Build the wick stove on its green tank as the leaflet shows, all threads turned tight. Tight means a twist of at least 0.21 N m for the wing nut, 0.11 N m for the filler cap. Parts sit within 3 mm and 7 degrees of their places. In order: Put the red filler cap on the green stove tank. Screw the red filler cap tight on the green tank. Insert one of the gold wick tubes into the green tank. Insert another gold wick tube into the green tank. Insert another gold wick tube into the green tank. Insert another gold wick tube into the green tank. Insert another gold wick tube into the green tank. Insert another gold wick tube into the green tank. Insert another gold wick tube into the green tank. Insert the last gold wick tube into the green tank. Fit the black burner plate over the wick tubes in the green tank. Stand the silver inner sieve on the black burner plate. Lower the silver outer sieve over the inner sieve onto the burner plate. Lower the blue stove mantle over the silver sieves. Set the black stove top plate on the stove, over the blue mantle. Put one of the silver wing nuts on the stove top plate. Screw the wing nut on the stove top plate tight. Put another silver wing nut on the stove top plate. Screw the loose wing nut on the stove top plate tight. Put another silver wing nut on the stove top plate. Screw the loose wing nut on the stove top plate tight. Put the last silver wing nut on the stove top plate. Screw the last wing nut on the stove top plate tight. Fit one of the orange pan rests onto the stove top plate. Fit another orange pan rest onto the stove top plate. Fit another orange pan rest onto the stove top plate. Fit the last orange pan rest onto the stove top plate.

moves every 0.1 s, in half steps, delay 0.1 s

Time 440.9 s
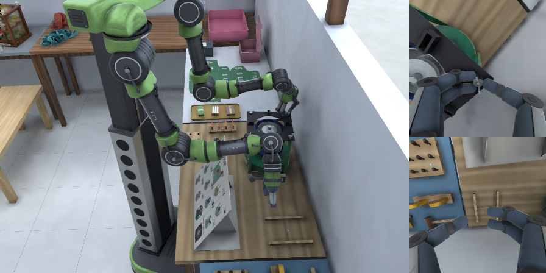C541 R550768465500600500499500600030t500476629i512523631m488523631e465725492 L590774603500600500585500553009t500516630i512488631m488492632e489728597

Lt500488492i500510495m500507494
Lt500487492i500511495m500508493
L499498502t500488493i500511495m500508494
L497500503500502500500t500491495i500512494m500507496
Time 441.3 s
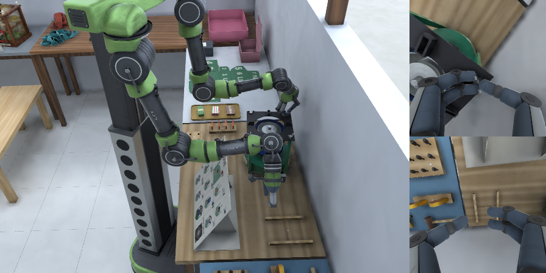C541 R550768465500600500499500600030t500476629i512523631m488523631e465725492 L591774603500600500588500547001t500511625i512489631m488495628e489728597

Lt500490495i500513493m500507497
Lt500489494i500513492m500508496
hold
hold
L497502503500484500500t500494497i500507496m500505498
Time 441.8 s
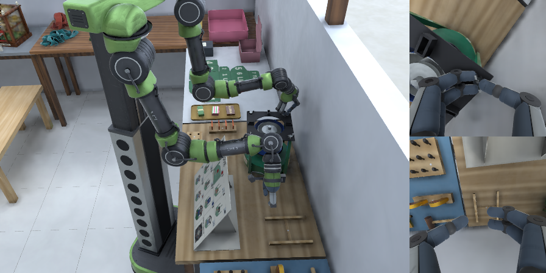C541 R550768465500600500499500600030t500476629i512523631m488523631e465725492 L591773603500600500588500547001t500510626i512489631m488495628e489728597

L497502503500472500500t500501500i500501500m500501500
L497502503500474500500t500502500i500499500m500499500
Lt500503500i500497500m500497500
Lt500504500i500495500m500496500
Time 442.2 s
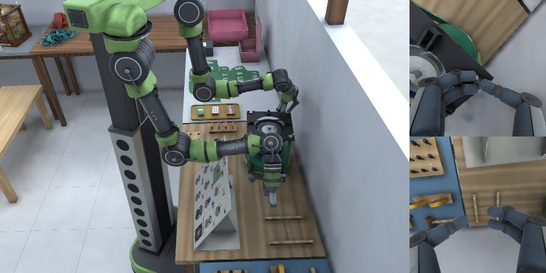C541 R550768465500600500499500600030t500476629i512523631m488523631e465725492 L591773603501600500582499558003t500512626i512488631m488494628e490728597

L497498503t500510502i500490500m500487501
L496488501t500515503i500490500m500481502
L496476501t500510503m500480503
L498468499t500504502m500490502
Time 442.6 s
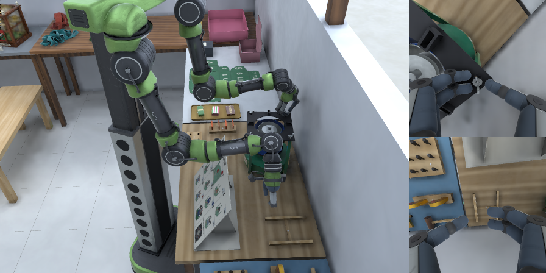C541 R550768466500600500499500600030t500476629i512523631m488523631e465725492 L590772604500600500581500558029t500525628i512479631m488478630e490728597

L498470499t500499501m500498501
L498480499m500502500
hold
hold
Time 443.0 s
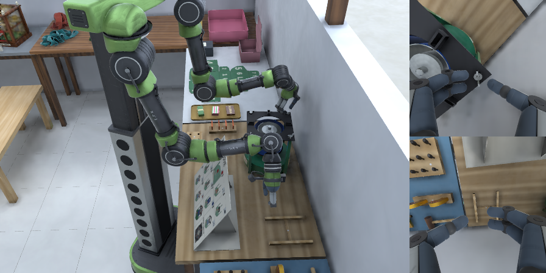C541 R550768465500600500499500600030t500476629i512523631m488523631e465725492 L590768604500600500581500558030t500524629i512477631m488476631e491727597

Lm500501500
L498498501
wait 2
L500506500500504500500t500501500i500499499m500499500
L500514500501508502500t500496500i500505499m500504500
L500526500501508502500t500495500i500505500m500505500
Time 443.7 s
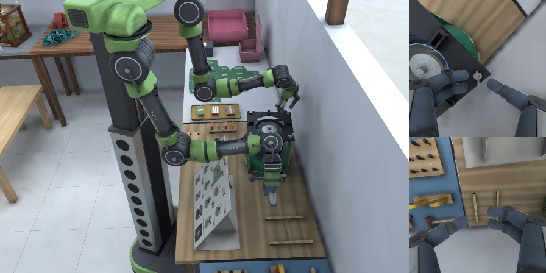C541 R550768465500600500499500600030t500476629i512523631m488523631e465725492 L591769604500600500582500558030t500524629i512477631m488477631e491727597

L498530501i500505500
L496524501t500495500i500505500m500505500
Lt500495500i500505500m500505500
L498502499t500495500i500505500m500505500
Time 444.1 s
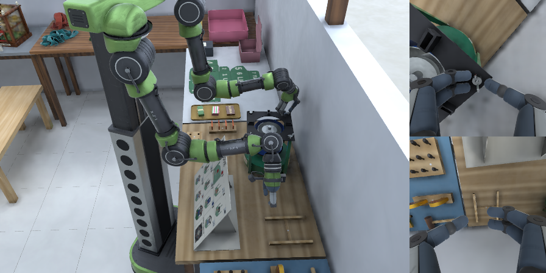C541 R550768465500600500499500600030t500476629i512523631m488523631e465725492 L591774604499600500584501555018t500518629i512483630m488482631e490727597

Lt500495500i500505500m500505500
Lt500495500i500505500m500505500
Lt500501500i500505500m500505500
Lt500501500i500500499m500505500
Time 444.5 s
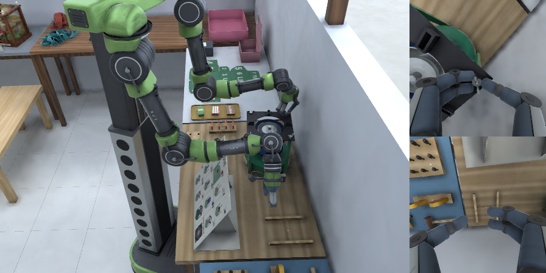C541 R550768466500600500499500600030t500476629i512523631m488523631e465725492 L591774604499600500584500555008t500513630i512488631m488488631e490727597

L498500499500502500500i500500499m500505500
L498500501499510498500t500499499i500501499m500500499
L498498501500518500500t500492495i500507497m500503497
L498498501500516500500t500487492i500511495m500507495
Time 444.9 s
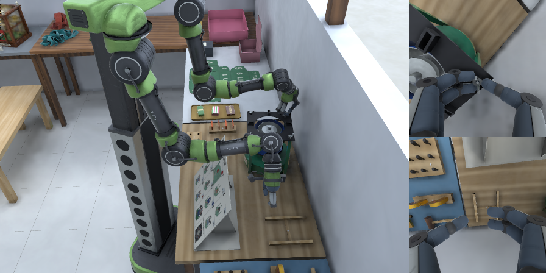C541 R550768465500600500499500600030t500476629i512523631m488523631e465725492 L591774603500600500585500552008t500515629i512488631m488491631e490728597

Lt500484489i500514493m500511493
Lt500487491i500514492m500509495
Lt500489494i500516491m500508496
hold
Li500516490
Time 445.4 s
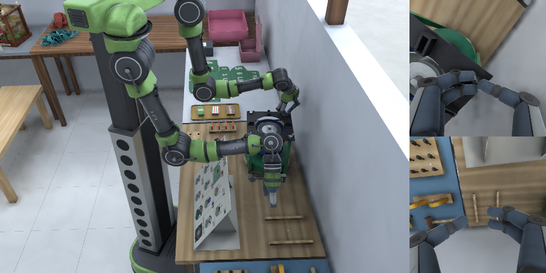C541 R550768465500600500499500600030t500476629i512523631m488523631e465725492 L591773603500600500588500548001t500510626i512489631m488494629e490728597

L497502503
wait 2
L497502503500486500500t500494497i500509495m500504498
L497502503500472500500t500500499i500501500m500501500
L497502503500474500500t500502500i500499500m500499500
L497502503500484500500t500503500i500497500m500497500
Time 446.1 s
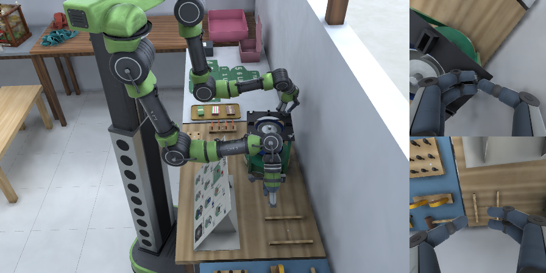C541 R550768465500600500499500600030t500476629i512523631m488523631e465725492 L591773603500600500585500553001t500510626i512489631m488494629e490728597

Lt500504501i500495500m500496500
L497498503t500510502i500491500m500488501
L496488501t500515503i500490500m500484502
L496476501t500511502i500493499m500482502
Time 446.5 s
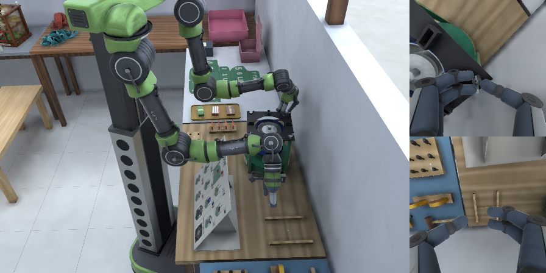C541 R550768465500600500499500600030t500476629i512523631m488523631e465725492 L591774604500600500581500559010t500514627i512484632m488490628e491727597

L498468499t500505501m500491501
L499470498t500500501m500498501
L499480498
hold
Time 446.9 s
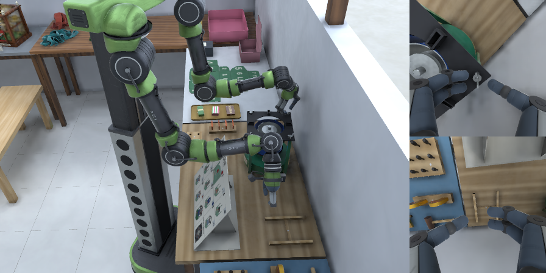C541 R550768466500600500499500600030t500476629i512523631m488523631e465725492 L591769604500600500581500559031t500524629i512477631m488476631e491727597

hold
hold
hold
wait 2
L496504499500506500500t500501500i500499500m500499500
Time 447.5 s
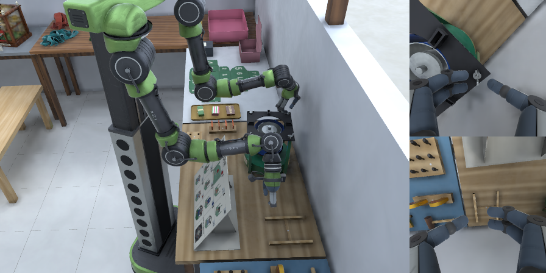C541 R550768466500600500499500600030t500476629i512523631m488523631e465725492 L591768604500600500581500559030t500524630i512477631m488477631e491727597

L496512499500510500500t500496500i500504500m500504500
L496524499500510500500t500495500i500505500m500505500
L496530501t500495500m500505500
L496524501t500495500i500505500m500505500
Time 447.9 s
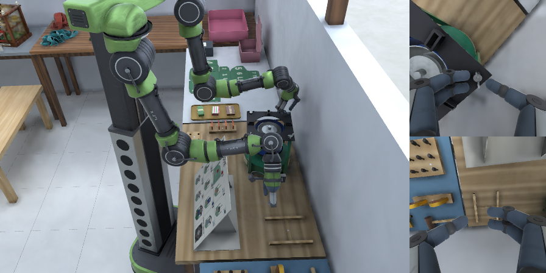C541 R550768465500600500499500600030t500476629i512523631m488523631e465725492 L591771603500600500583500555023t500520630i512480631m488480631e490727597

L498512501t500495500i500505500m500505500
L498504501500500500500t500495500i500505500m500505500
L498500499t500495500i500505500m500505500
Lt500499500i500505500m500505500
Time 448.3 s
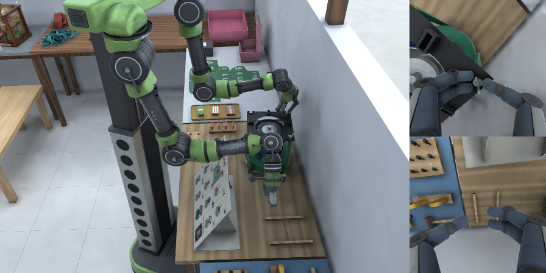C541 R550768465500600500499500600030t500476629i512523631m488523631e465725492 L591774604500600500584500555012t500515630i512486631m488486631e490728597

Lt500501500i500505500m500505500
Li500501500m500505500
L498498501500502500500m500505500
L498498501500510500500m500505500
